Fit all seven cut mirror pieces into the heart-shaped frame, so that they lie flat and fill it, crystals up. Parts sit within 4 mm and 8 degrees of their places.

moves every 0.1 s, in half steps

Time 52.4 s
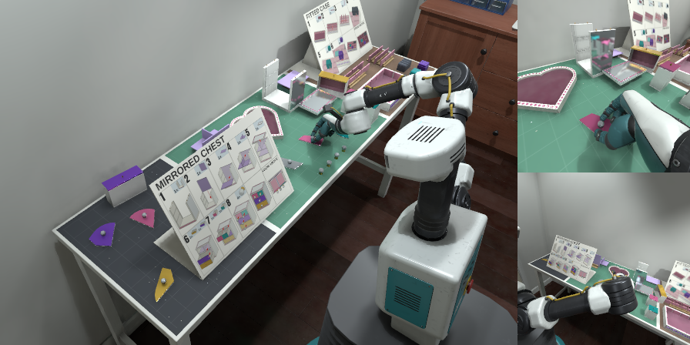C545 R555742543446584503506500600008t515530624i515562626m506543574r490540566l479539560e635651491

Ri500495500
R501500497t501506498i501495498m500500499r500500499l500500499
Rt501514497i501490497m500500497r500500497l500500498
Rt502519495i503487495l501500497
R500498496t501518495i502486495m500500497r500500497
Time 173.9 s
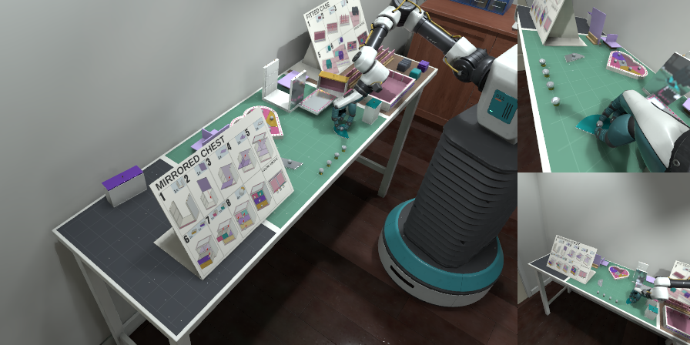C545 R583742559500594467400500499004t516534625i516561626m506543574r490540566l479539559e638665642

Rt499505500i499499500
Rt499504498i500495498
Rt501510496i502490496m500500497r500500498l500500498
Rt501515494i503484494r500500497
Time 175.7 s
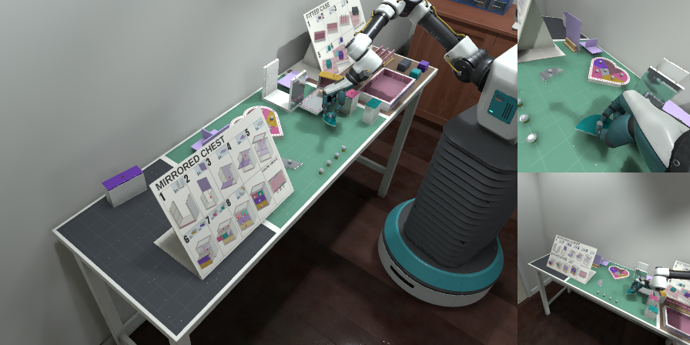C545 R571730563495594468401500516003t515535624i516559625m507545564r490542558l478541552e639652634

hold
hold
hold
B502501500
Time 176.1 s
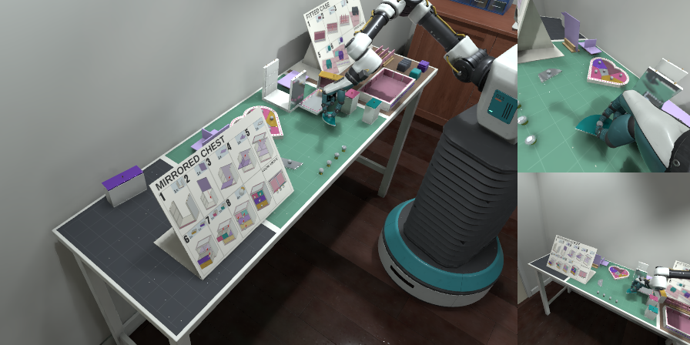C545 R570730563495594468402500517003t515535624i516559625m507545564r490542558l478541552e639652634

B508504500
B516509500
B524513500
B531517500
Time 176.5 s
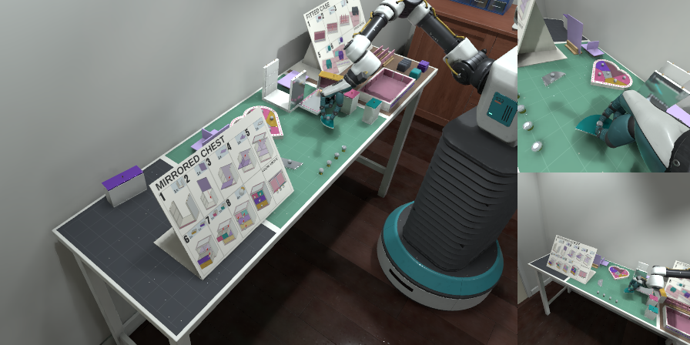C545 R568730557494594467402500517003t515535624i516559625m507545564r490542558l478541552e635651627

B537520499
B542523499
B545525499
B546525500
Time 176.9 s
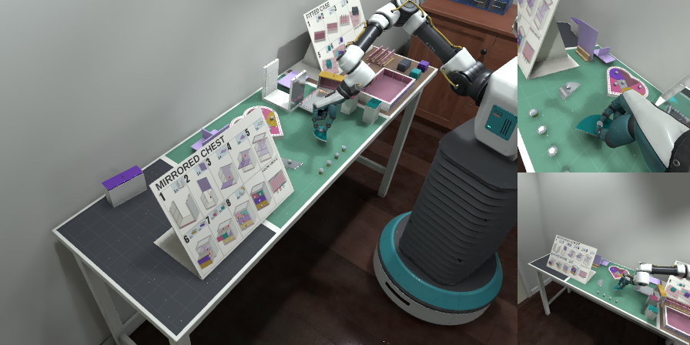C545 R559730538495594468402500517003t515535624i516559625m507545564r490542558l478541552e627651609

B547525500
B545525500
B542523499
B538520499
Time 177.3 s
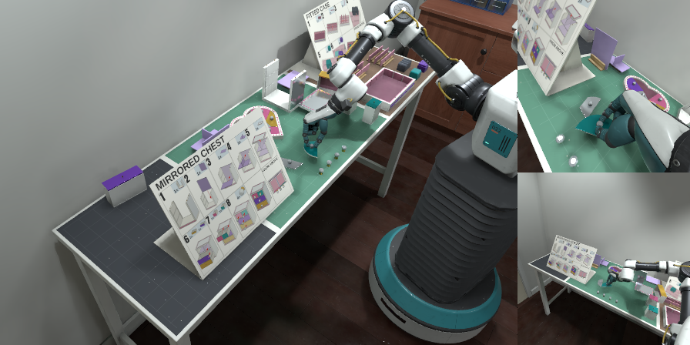C545 R550730520495594468402500518003t515535624i516559625m507545564r490542558l478541552e618652589

B532517500
B525514500
B517509500
B508505500
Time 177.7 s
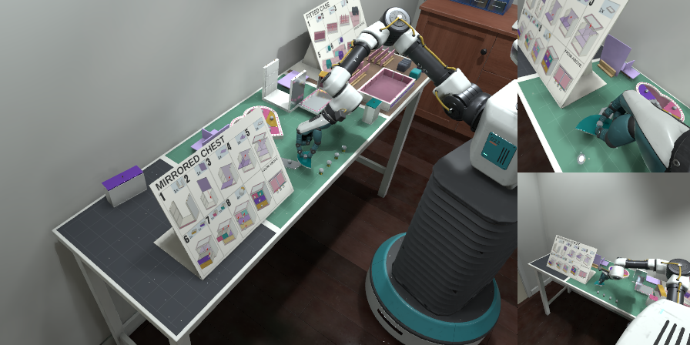C545 R544730506495595468402500518003t515535624i516559625m507545564r490542558l478541552e613653578

hold
hold
Rt502507499
hold
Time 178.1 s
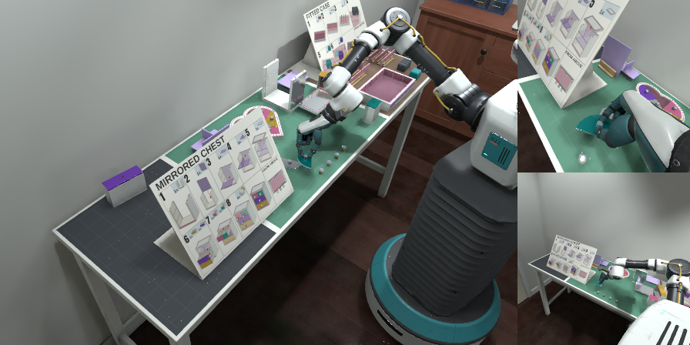C545 R544730506494594467402500518003t515534624i516559625m507545564r490542558l478541552e612652577

hold
hold
hold
R501496502
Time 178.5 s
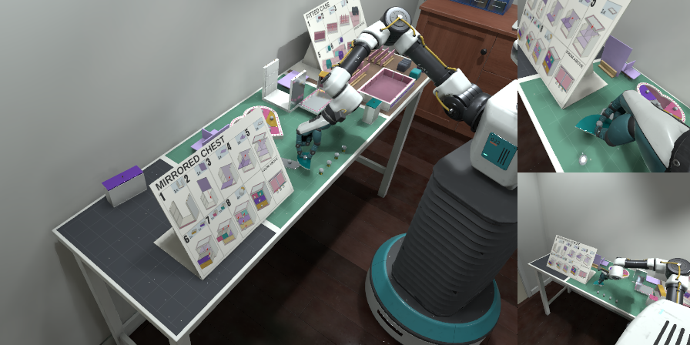C545 R544730506495594468402500518003t516535625i516559625m507545564r490542558l478541552e612652577

R489496511500506500500
R473496524500514500500
R456498540500522500500
R444500552500526500500
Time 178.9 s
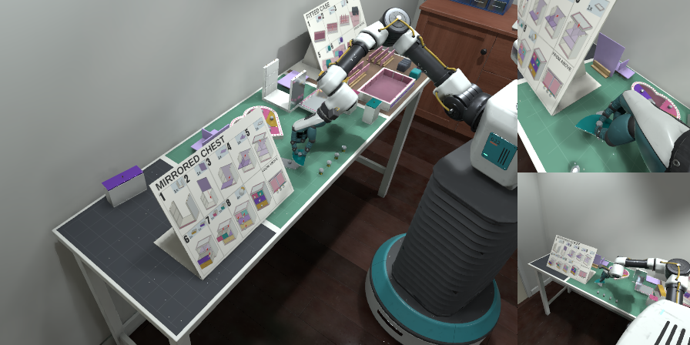C545 R538730511492594468403501526003t516535625i516559625m507545564r490542558l478541552e612653577

R435500562501532502500
R430498571501536502500
R431496573501536502500t500508497i501492497r499501499
R432494575500538500500t500507498i501493498l500500499
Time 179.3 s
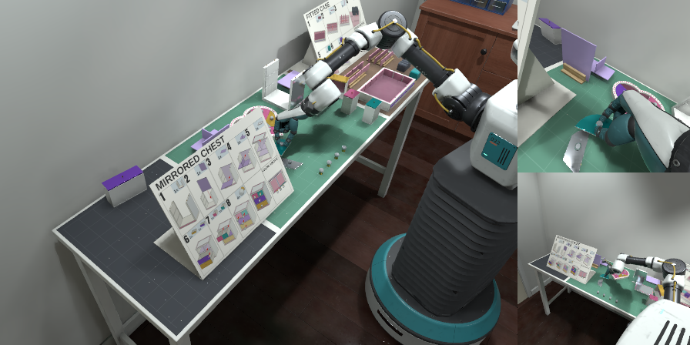C545 R525731523485594470411500545002t516535625i516559625m507545564r490542558l478541552e609654575

R433492574502536499500t500508497i501492497m500500499
R432492576503536501500t500510497i501490497l500501499
R433492578501536502500t501512496i502489496r500501499
R433492578501536502500t501510497i502490497m500500499
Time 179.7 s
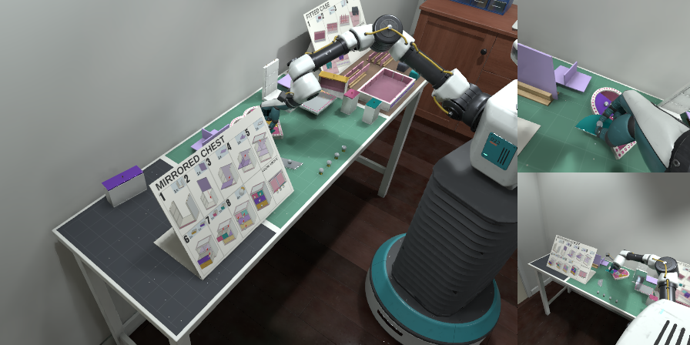C545 R511730538479595476425500566002t516535624i516559625m507545564r490543557l478542551e604655568

R435494577501534502500t501511496i502489496
R439496576501532502500t501513496i502487496
R447500570501528502500t501514495i502486495
R455504558501522502500t501515495i502485494
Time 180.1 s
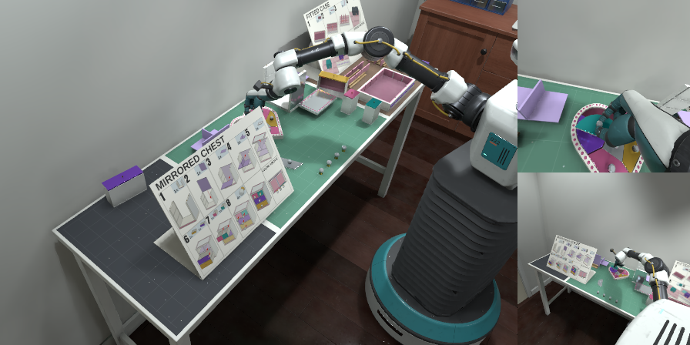C545 R497730555474595481443500582002t516535624i516559625m507545563r490543556l478542551e598660560

R470510541501514502500
R483512522501508502500t501513496i502487495
R495506509t501512496i502489496
Rt500507498i501493498
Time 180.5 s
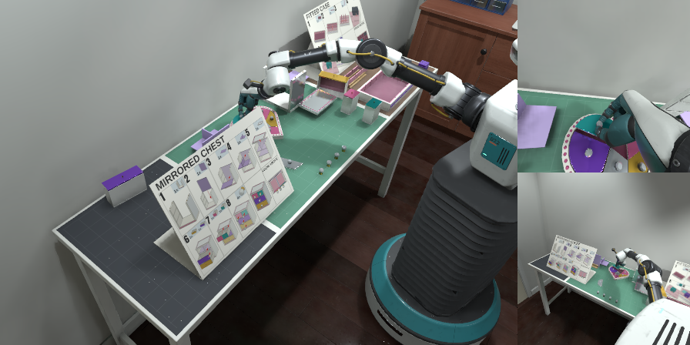C545 R490733562472595484450500587002t516535624i516558625m507545563r490543556l478542551e594666556

Rt500506498i501494498
Rm500500501r500499500
Rr500499501l501499501
hold
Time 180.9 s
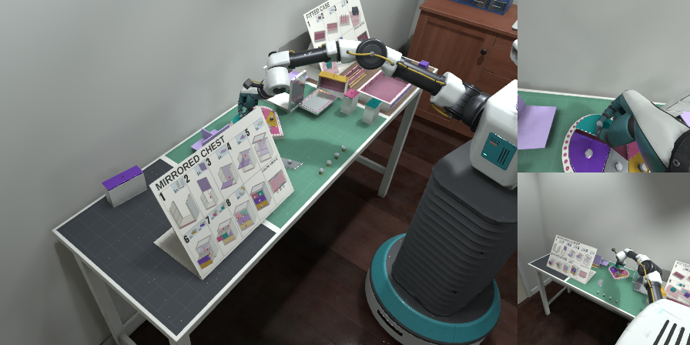C545 R490733562471594484451500587003t515534624i516559625m507545564r490542557l478541552e594666556

R506496500500502500500
R509496501
hold
hold
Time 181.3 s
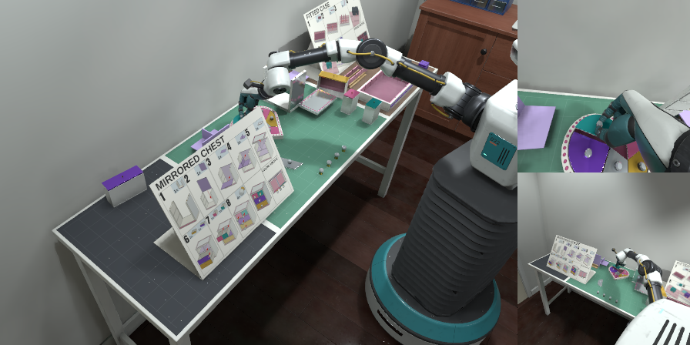C545 R490733562471594484451500587003t515534624i516559625m507545564r490542557l479541552e594666557

hold
R506508500
R506520500
R506522500
R504512498
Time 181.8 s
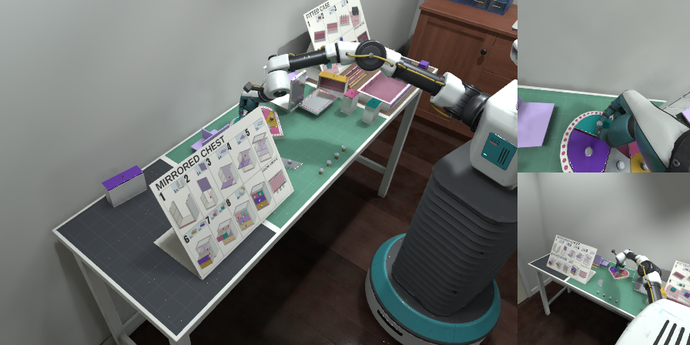C545 R491737562472595484451500587003t515534624i516559625m507545564r490542557l479541552e593667556

R504506498
R504504500500498500500
R504502498
R504498498500498500500
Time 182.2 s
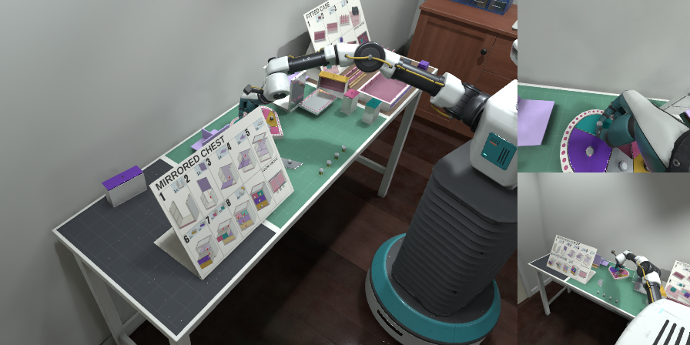C545 R490739562472595484451500587003t515534624i516559625m507545564r490542557l479541552e593668556

hold
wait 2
R506494500t500503499i500497499
Rt501500500i500499500
R504492498t500498500i500502500
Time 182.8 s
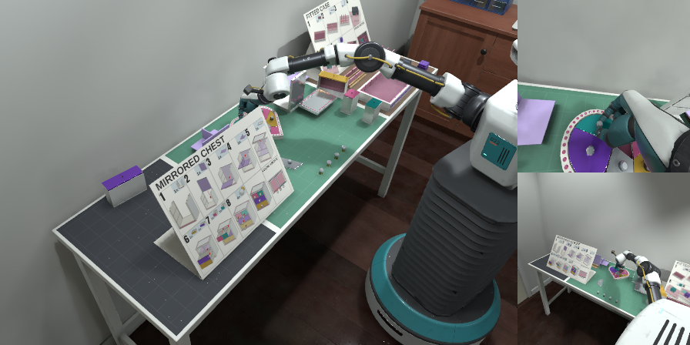C545 R490739562472595484450500587003t515534624i516559625m507545564r490542557l479541552e593668556

R506488498t500496500i500504500
R508474494501498502500t500494500i500507500m500500502r500500502l500500502
R517462489499494503500i499506500m500498504r500500503l500499502
R534460468497490503500m500499503r500500504l500498505
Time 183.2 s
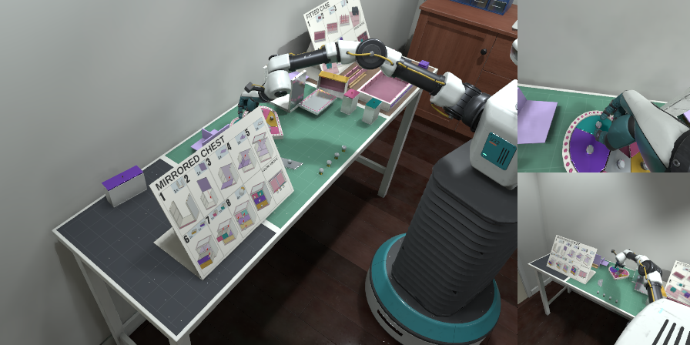C545 R491735561471594483448500586012t515528624i516565625m507544566r490542559l478541554e595665558

R551466446495486504500m500498505r500500504
R563478428496480506500m500498504r500500502l501499504
R568490419495476509500m500498504r500500502
R568500415494472507500m500500502r500500502
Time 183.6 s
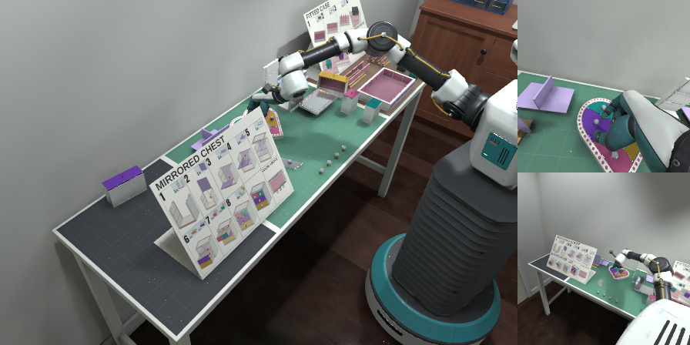C545 R502731548469592477438499578012t515527624i515567625m507541571r490542563l479539558e602657566

R569504417492470508500m499501502l500500501
R571504416492470506500r500499501l500500501
R572504418493472505500r500499501
R572504419493474505500m500501502
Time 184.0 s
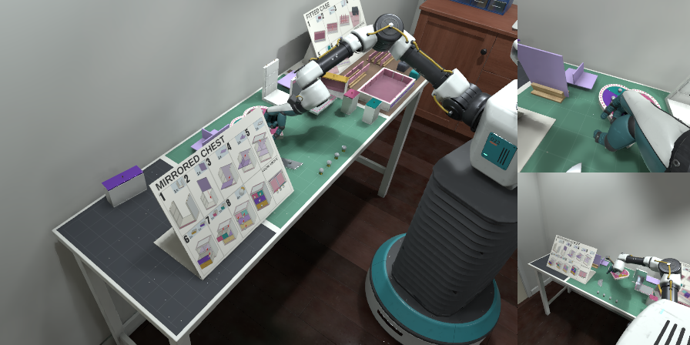C545 R514732532471590467425500566013t515527624i515567625m506542572r490542564l479539559e607655573

R571504422493476505500r500499501
R566504431493480503500
R558504443494484502500m500501501r500499501
R546506459496488502500
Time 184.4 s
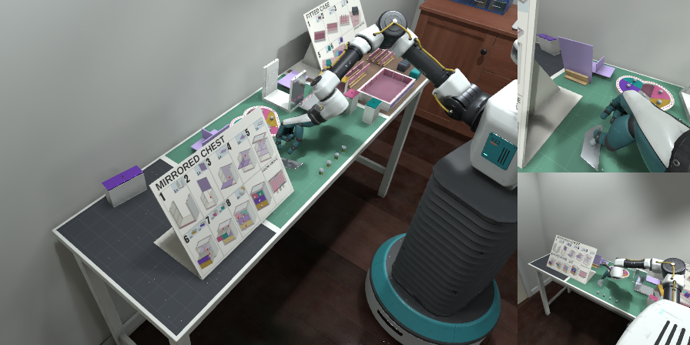C545 R529734516474587458415500552013t515527624i515567625m506543574r490540566l479539559e609653574

R530506474498492501500
R516504487
R507500495500498500500
hold
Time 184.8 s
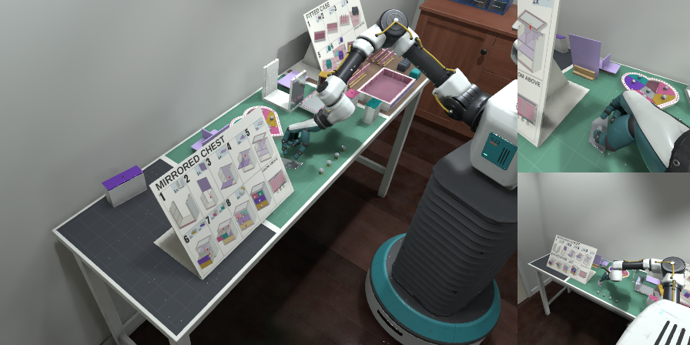C545 R533735512475587457413500549013t515527624i515567625m506543574r490540566l479539559e609652573

hold
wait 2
R502496499
R499496498
hold
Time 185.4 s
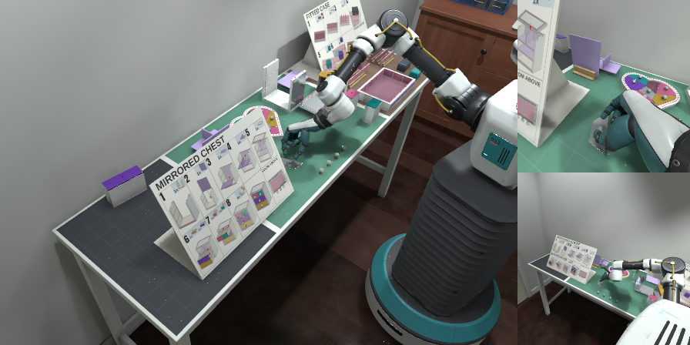C545 R532735512475587457413500549013t515527624i515567625m506543574r490540566l479539559e609652573

R502496499
hold
hold
R505506502498500501500
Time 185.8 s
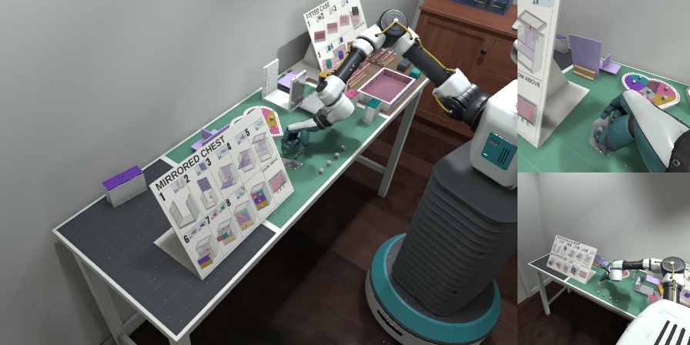C545 R532735512475587457413500549013t515527624i515567625m506543574r490540566l479539559e609652573

R508516503t500505499i501495499m500500499r500500499
R505524502t499502500i500497500m499500500r500501500
R504524500t500505499i501495499m500500499r500500499
R504520498t500498500i500501500m500500501r500500501
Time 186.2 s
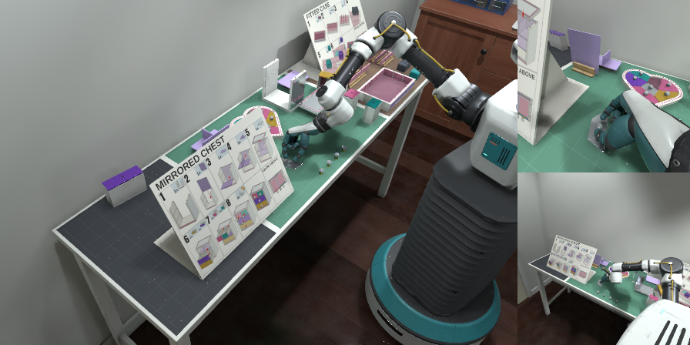C545 R533740513475586456413500549009t515530624i515564625m506543574r490540566l479539559e608653572

R504512498t500504499i500496499m500500499r500500499l500500499
R502504499t500498501i499502501m500500501r500500501l501500500
Rt500503500i500497500m500500499r500500499
Rt500497501i500502501m500500501r500500501l500500501
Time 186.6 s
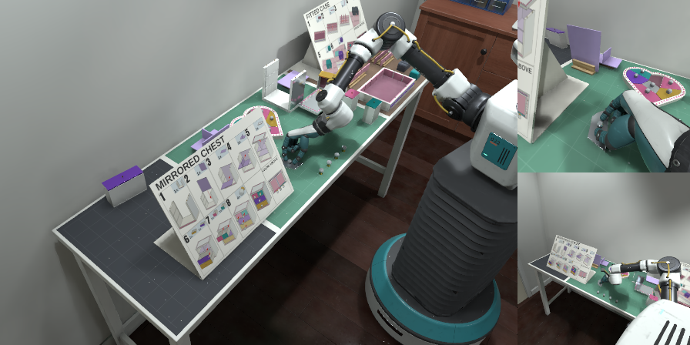C545 R533742512475586456413500549007t515531624i515563625m506543574r490540566l479539559e607653570

Ri500501500
hold
Rt500504500i500495500
R504498498i500496500
Ri500495500
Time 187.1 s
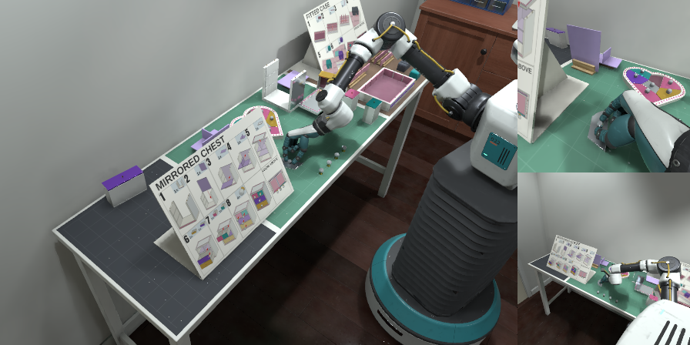C545 R533742512475586456413500549004t516533624i516561626m506543574r490540566l478539560e607653570

Rt499504500i500498500
R503498501t499504500i500499500
Rt499500500i500498500
Rt500505498i501492497m500500499r500500499l501500499
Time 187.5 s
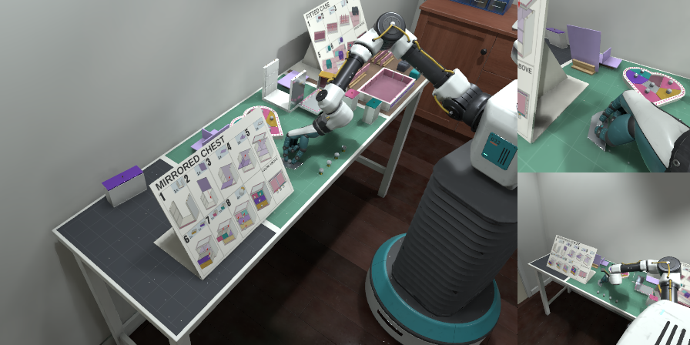C545 R533742513475586456413500549003t516534625i516560626m506543574r490540566l479539560e607653570

Rt500511496i502486495m500500497r500500497l501500497
Rt501515495i503483494
R504498498i503485495m500500497r500500497l501500497
Rm500500497r500500497l501500497
Rt500515495m500500497r500500497
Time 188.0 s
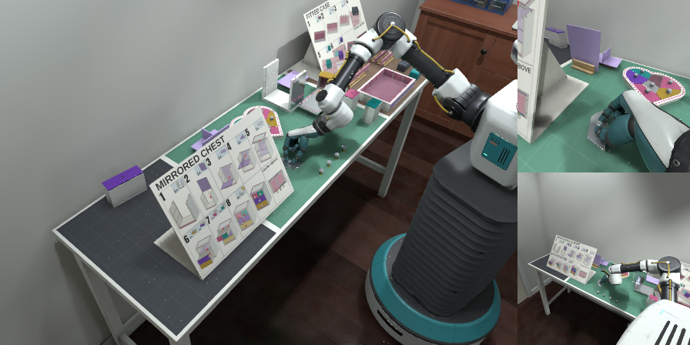C545 R533742513475586456413500549001t516535624i517558625m506544570r490540562l479539555e607653570

Rm500500497r500500497l500500498
Rm500500497r500500497l500500498
hold
R499488503500502500500t500514495m500500497r500501497l500501498
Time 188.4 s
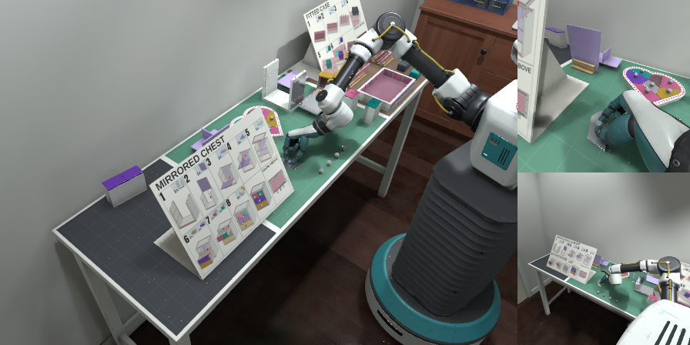C545 R533742513475586456413500549001t516535624i517558626m506544567r490540559l479539553e607653570

R494470507500508500500
R480452519500516500500t501512496i501487495m500500497
R465444536500526500500t501507498i500492497m500501498r499501499l500501499
R450452556500532500500t502505498i500494498
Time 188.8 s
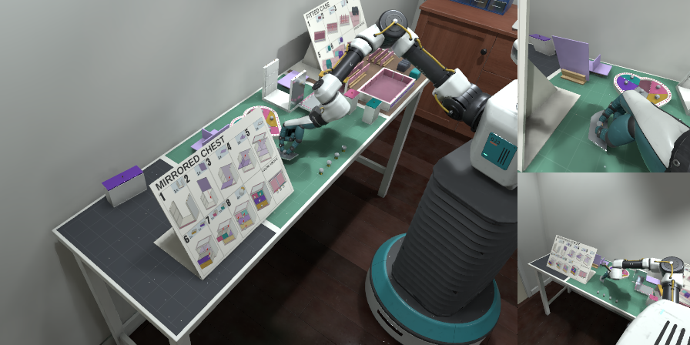C545 R527734518470586460420500560002t515535624i516559625m506544564r490541557l479540552e608652572

R439466571500534500500r499502500l500501500
R436478586500534500500
R439486593501532502500t501507498m500500501
R446490599501526502500
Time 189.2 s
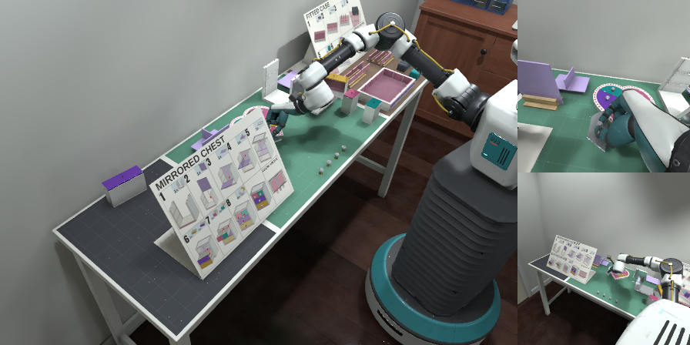C545 R513730536461586468436500577003t516534624i516559625m506545564r490543557l478541552e608655573

R452492603502522499500
R459494604500516500500i501493498
R465496606501514502500i501494498
R472502603501510502500
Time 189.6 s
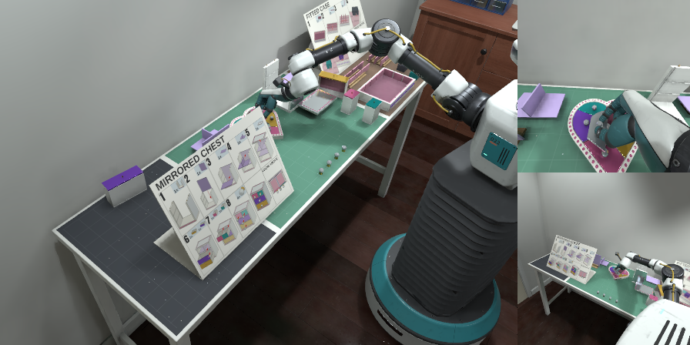C545 R504730558458587472445501584003t516534624i516559625m506545564r490543557l478541552e608663580

R480504591503508501500
R488510568
R495512544501504502500
R501512523
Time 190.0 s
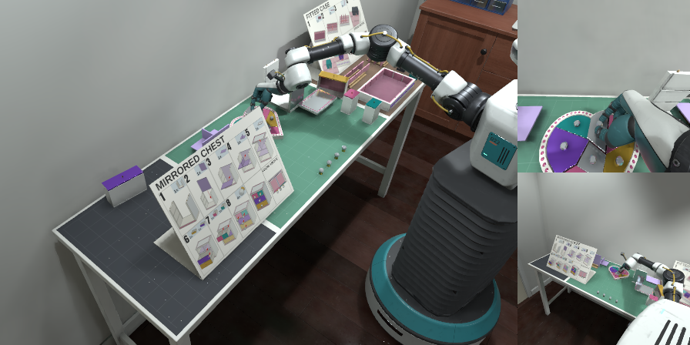C545 R501733571457587474448500585002t516535624i516559625m506545564r490543557l478541552e609670584

R504504509500502500500
hold
hold
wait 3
R506494500
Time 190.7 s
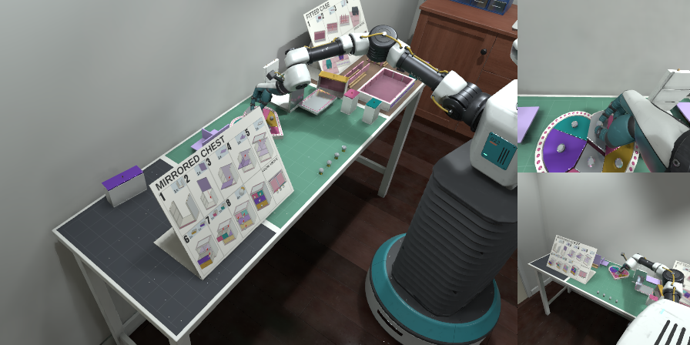C545 R501734571457587474448500586002t516535624i516559625m506545564r490543557l478541552e609671584

hold
R506496500
hold
R506496500
hold
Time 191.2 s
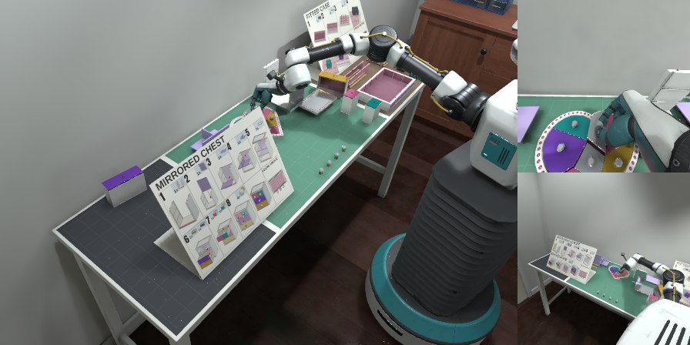C545 R501734571457587474448500586002t516535624i516559625m506545564r490543557l478541552e609671584

R506502500
R506514500
R506520500
R504516500
